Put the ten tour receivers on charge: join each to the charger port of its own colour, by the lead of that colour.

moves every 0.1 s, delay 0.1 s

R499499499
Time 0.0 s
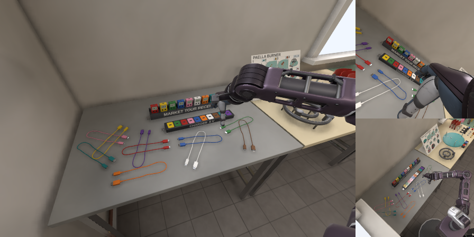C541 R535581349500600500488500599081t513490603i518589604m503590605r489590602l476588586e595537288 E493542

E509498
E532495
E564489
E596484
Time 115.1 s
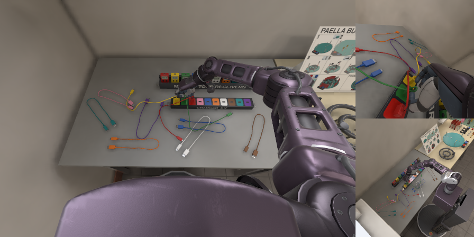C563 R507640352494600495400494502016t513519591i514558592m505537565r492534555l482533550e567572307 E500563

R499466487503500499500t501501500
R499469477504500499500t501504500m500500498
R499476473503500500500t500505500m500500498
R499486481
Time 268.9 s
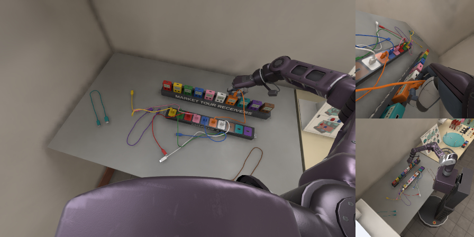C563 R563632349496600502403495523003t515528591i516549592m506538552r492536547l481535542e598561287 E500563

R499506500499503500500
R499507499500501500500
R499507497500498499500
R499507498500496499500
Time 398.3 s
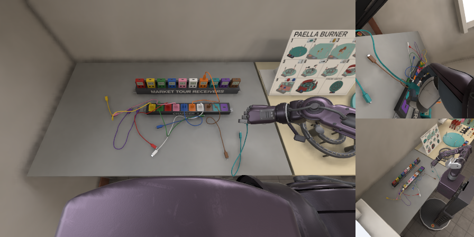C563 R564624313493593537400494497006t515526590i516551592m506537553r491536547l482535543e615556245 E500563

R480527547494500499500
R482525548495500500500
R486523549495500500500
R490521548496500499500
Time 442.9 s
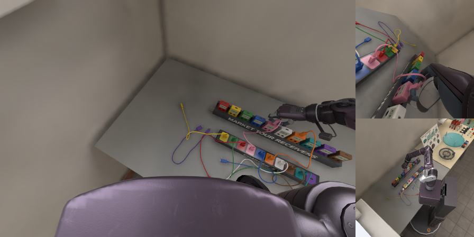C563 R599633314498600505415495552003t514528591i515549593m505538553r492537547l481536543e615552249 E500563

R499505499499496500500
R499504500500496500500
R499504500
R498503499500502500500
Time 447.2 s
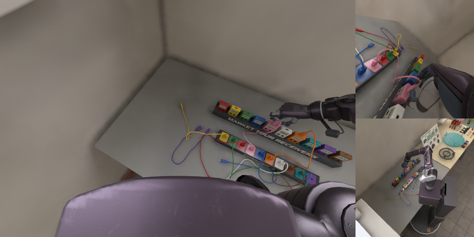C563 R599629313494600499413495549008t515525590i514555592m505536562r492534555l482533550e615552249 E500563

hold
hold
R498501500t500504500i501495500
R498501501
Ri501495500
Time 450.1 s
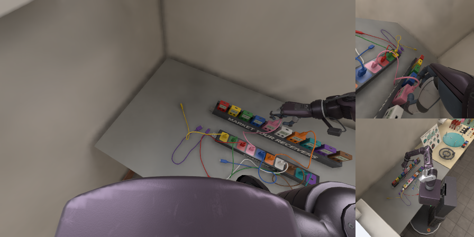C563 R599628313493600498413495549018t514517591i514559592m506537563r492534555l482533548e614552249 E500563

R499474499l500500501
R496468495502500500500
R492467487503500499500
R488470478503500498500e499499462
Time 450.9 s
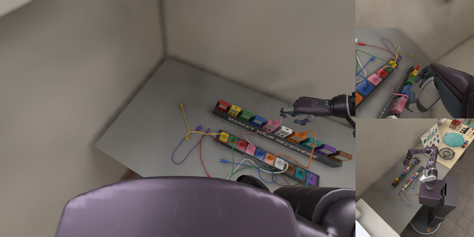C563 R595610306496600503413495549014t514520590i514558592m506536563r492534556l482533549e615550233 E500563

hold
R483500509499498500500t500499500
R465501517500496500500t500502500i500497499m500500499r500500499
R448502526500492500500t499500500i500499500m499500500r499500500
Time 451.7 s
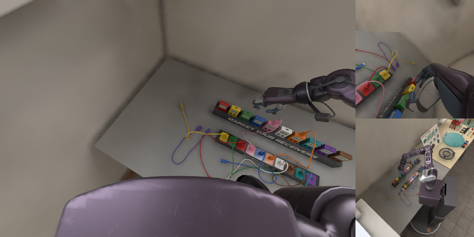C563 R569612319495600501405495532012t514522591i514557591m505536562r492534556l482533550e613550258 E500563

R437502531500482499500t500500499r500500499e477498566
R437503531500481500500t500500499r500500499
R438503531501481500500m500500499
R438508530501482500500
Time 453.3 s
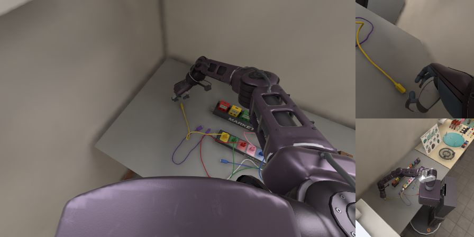C563 R502648353497600498406497467013t514521590i514558591m505536562r492534555l482533550e551576311 E500563

R499500499
hold
R501504495501501500500
R504512488501503500500
R505516485500503500500
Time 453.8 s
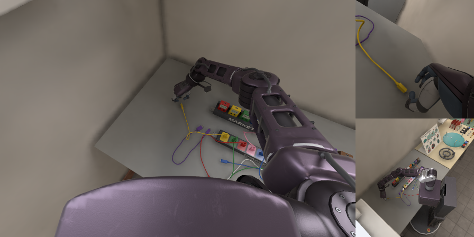C563 R503649352497600499405497468013t514521590i514558591m505536562r492534555l482533550e552576311 E500563

R503515490
R500512496
R498511499
R499509499
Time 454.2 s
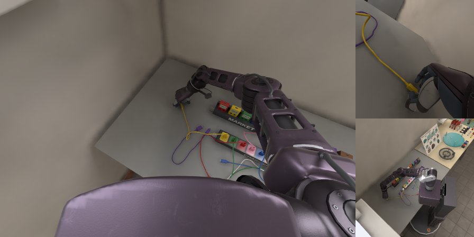C563 R504655349497600499405497470013t514521590i514558591m505536562r492534555l482533550e554579309 E500563

R499505499
R499502499
hold
hold
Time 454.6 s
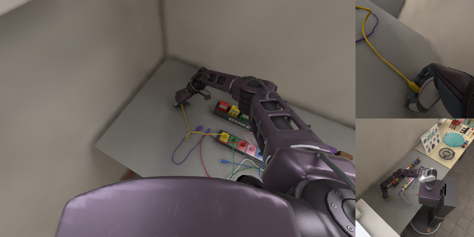C563 R504657349497600499405497470013t514521590i514558591m505536562r492534555l482533550e553581308 E500563

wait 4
R500499498
hold
hold
hold
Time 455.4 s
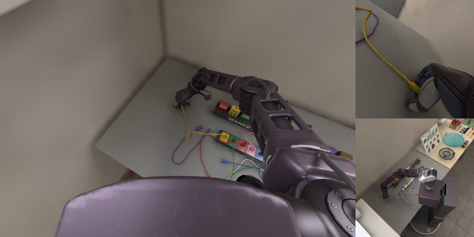C563 R504657348497600499405497470013t514521590i514558591m505536562r492534555l482533550e553581308 E500563

R499501500
hold
R498501499
hold
hold
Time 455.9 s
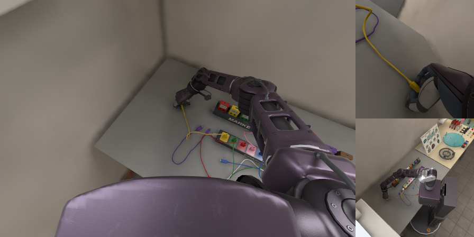C563 R504658349497600499405497470013t514521590i514558591m505536562r492534555l482533550e552581308 E500563

hold
R500500499
R500501499
hold
hold
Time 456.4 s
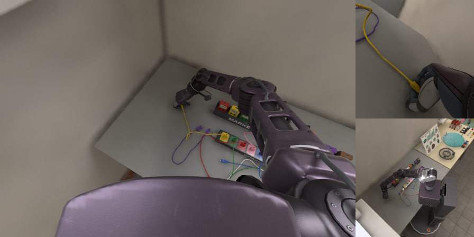C563 R504658348497600499405497470013t514521590i514558591m505536562r492534555l482533550e552581308 E500563

Rt500504500i500495500
hold
hold
Rt501502500i501496500
Rt501502501i501496501
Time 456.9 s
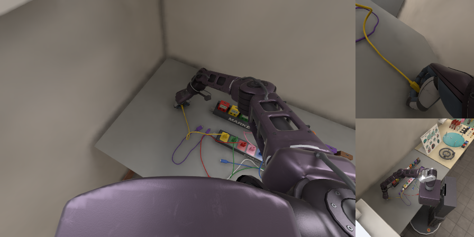C563 R504658348497600499405497470007t514525590i515553591m505536562r492534555l482533550e552582308 E500563

Ri500496501
Rt500502500i500496500
Rt500503500i500495500
Rt500503500i501495500
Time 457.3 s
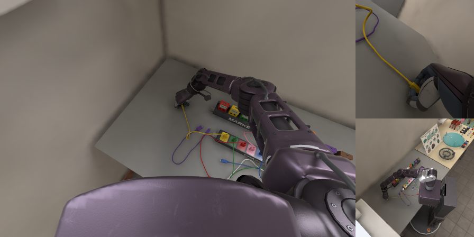C563 R504658348497600499405497470002t515527590i515548592m505536562r492534555l482533550e552581308 E500563

Rt500504500i501495500
Rt500501499i500499499
Rt500504497i500497497m500500499r500500498l501500499
Rt501506496i501495496m500500497l501500498
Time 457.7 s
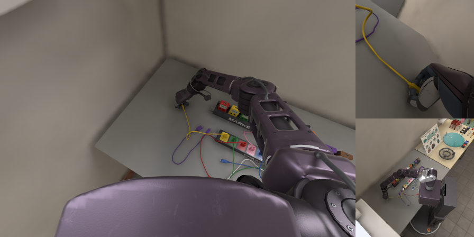C563 R504658349497600499405497470000t515528591i516546592m505536562r492534555l482533550e552581308 E500563

Rr500500497
Ri501494497m500500497l501500498
R499496499t501506498m500500497r500500498l501500498
R499491499r500500498
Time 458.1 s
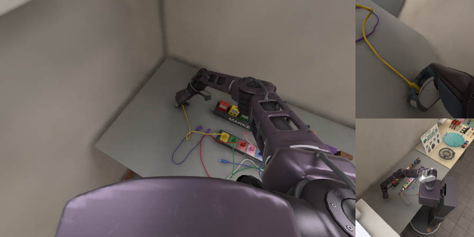C563 R504658348497600499405497470000t515529590i516546591m505536558r492534552l483533547e552582308 E500563

R499485500m500500497r500500498l500500498
R499480499
R499474499m500500497r500500498l500500498
R499473499
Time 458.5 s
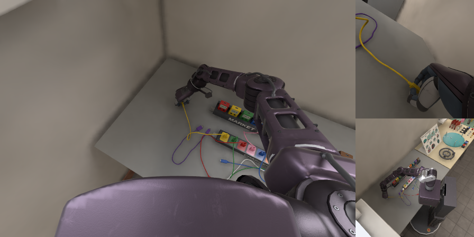C563 R504652348497600499405497470000t515529590i516546591m506536555r492533550l482533545e556578309 E500563

R499480499
Rm500501499r500501499l500501499
hold
hold
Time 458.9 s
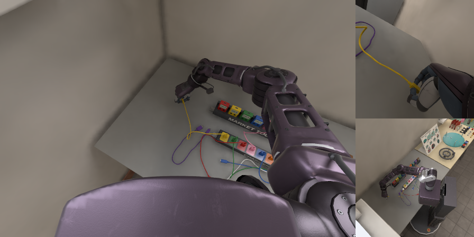C563 R504646348497600499405497470000t515529590i516546591m506537553r492534549l482533544e560573310 E500563

hold
Rr499501499l500501500
hold
B494498500
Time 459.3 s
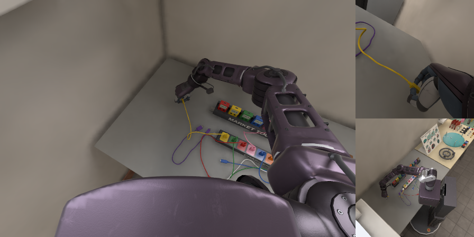C563 R504646348497600499405497470000t515529590i516546591m506537553r492535548l482534543e560573310 E500563

B481494500
B467488499
B456485499
B452483499
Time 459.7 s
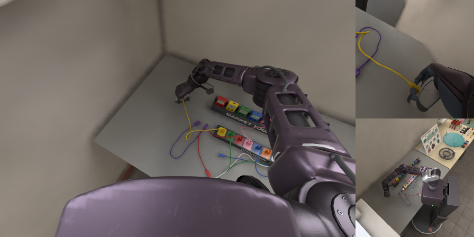C563 R504646347497600499405497470000t515529590i516546591m506537553r491535548l482535543e561573309 E500563

B456485499
B467489499
B482494500
hold
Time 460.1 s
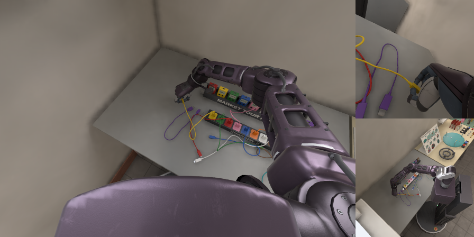C563 R503645349497600500405497470000t515529590i516546591m506537553r491535548l482535543e559573313 E500563

hold
hold
hold
hold
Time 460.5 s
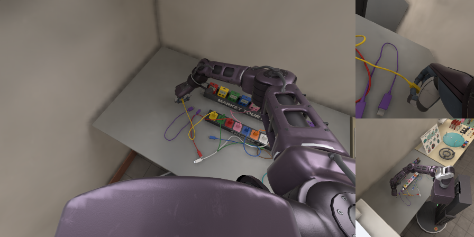C563 R504646348497600499405497470000t515529590i516546591m506537553r491535548l482535543e560573309 E500563

hold
hold
hold
hold
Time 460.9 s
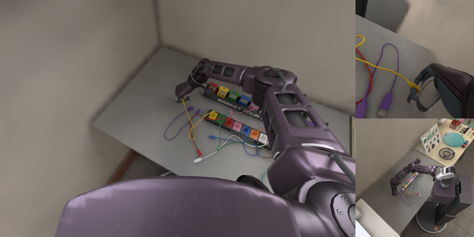C563 R504646348497600499405497470000t515529590i516546591m506537553r491535548l482535543e560573310 E500563

hold
R505486501
R510473503t501507497i502493497r500501499l500501499
R515460504t501508497
R518455504i501492496
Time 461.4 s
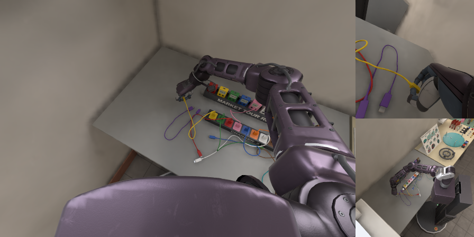C563 R507639349497600499405497470000t515529590i517545592m506537553r491536547l482535543e565568310 E500563

R520452504
R521452504
R524455501
R529458498500502500500
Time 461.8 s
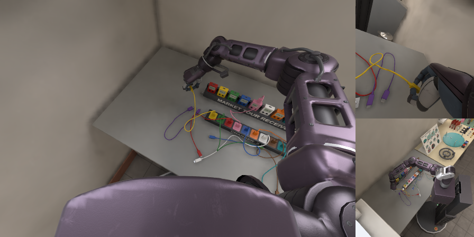C563 R514623351497600499405497470000t515529591i516546592m506537553r491536547l482536542e571559309 E500563

R535463493501506501500
R539467490503511501500
R542472486505515501500
R543477484505517501500
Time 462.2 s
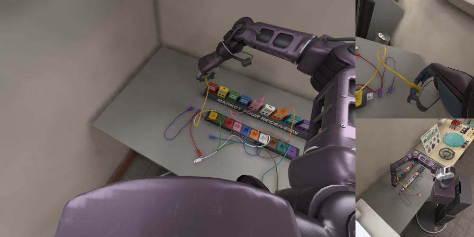C563 R527608349496600502403497478000t515529591i516546592m506537553r491536547l482536542e585551302 E500563

R544479483506519501500
R544480484506520501500
R546482487507520500500
R544488493507520500500
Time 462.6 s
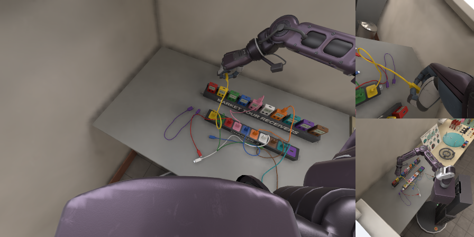C563 R545599344497599511400496503000t515529591i516546592m506537553r491536547l482536542e602546284 E500563

R533505508506520499500
R519523523506520499500
R505535533505519499500
R497539534505516498500e489507521
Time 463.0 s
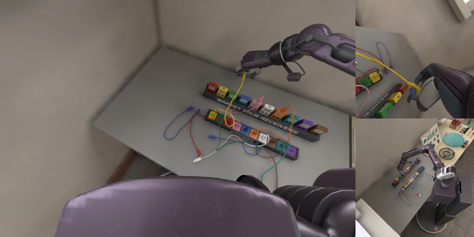C563 R559600346501598520405495529000t515529591i516546592m506537553r491536547l482536542e607547274 E500563

R493541532504512498500
R492542528503508498500
R491544524502504499500
R491543519
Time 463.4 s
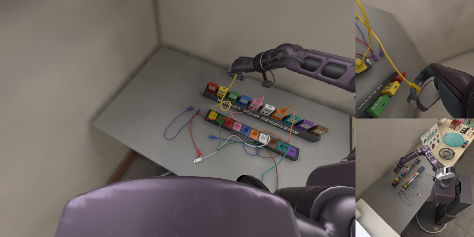C563 R558616359507597524411495546000t515529591i516546592m506537553r491536547l482536542e602551283 E500563

R493536512
R496524506
R498513501
hold
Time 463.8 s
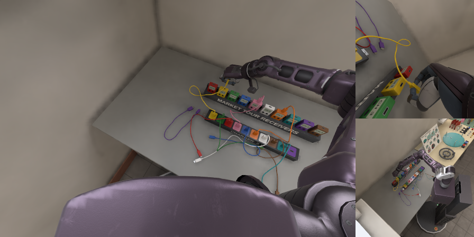C563 R556630364508597525412495547000t515529591i516546592m506537553r491536547l482536542e596559289 E500563

hold
hold
hold
hold
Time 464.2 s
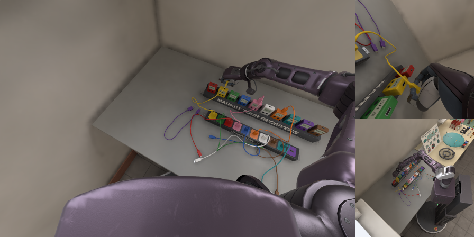C563 R556631365508596525412495547000t515529591i516546592m506537553r491536547l482536542e596560290 E500563

R498499500
hold
hold
hold
R499502498
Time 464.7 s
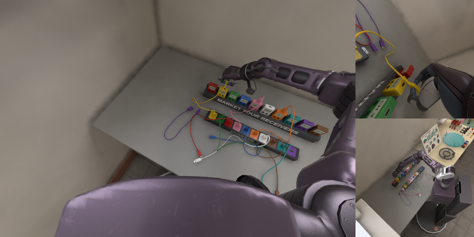C563 R556631365508596525412495547000t515529591i516546592m506537553r491536547l482536542e596560290 E500563

R499506498t501506498i502493496
R499507498t501505498i501494496
R499506499
R499505500t501504498i500495497l500499501
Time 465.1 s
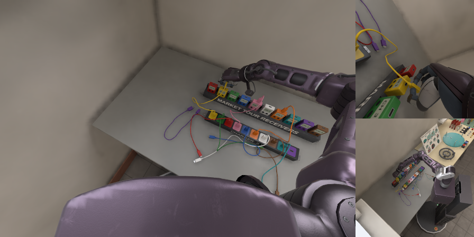C563 R556634364508596525412495547000t515529591i516545592m506537553r491536547l482536542e595561290 E500563

R499505500r500500501
R499504499t500504498i501496497m500500501
R498505498l501500501
R498505497i500496498r500500501
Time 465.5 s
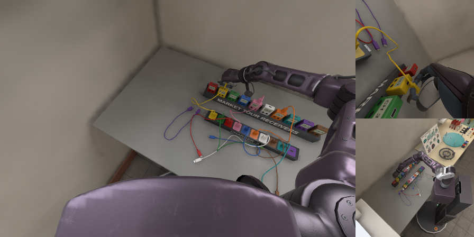C563 R556636365508596525412495547000t515529591i516545591m506537554r491536548l481535543e595563290 E500563

R498504497m500500501
R498502497
R498502497m500500501
R498501497l500500501
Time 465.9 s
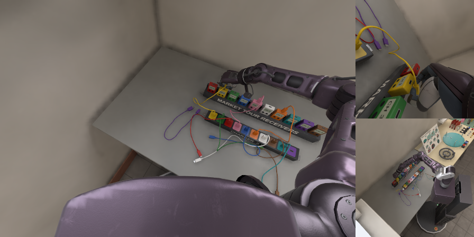C563 R555637364508596525412495547000t515529590i516545592m506537554r491536549l482535544e595563290 E500563

R498501497m500500501
R498501497
R497502496
hold
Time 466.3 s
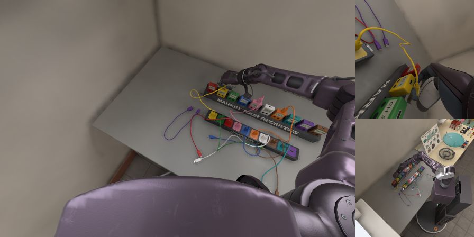C563 R555637364508596525412495547000t514529590i516545592m506537555r491536549l482535545e595563290 E500563

R498501496500500500500
hold
hold
R500491502497500501500t502505498r500499501
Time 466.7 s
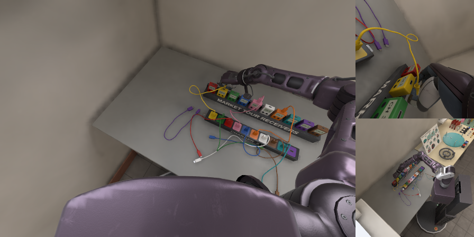C563 R555637363508596525412495547000t514529590i516545592m506537555r491536549l482535545e595563290 E500563

R502482504493500503500t502508497i501493496
R498475499484500508500t502509496i502491495m500500499r500500499l500500499
R492477488474500514500t502508497i502492496m500500498
R486486477469500517500i502492495r500501498l500500498
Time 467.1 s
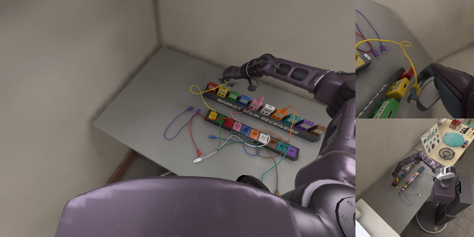C563 R555631363500600510412495548000t515529591i516545592m506537555r491535549l482535544e594562291 E500563

R484497473471500517500t501509496i501491495
R488510479480500511500t501509496i499491494m500501499
R494517489490500505500
R499515498498500501500
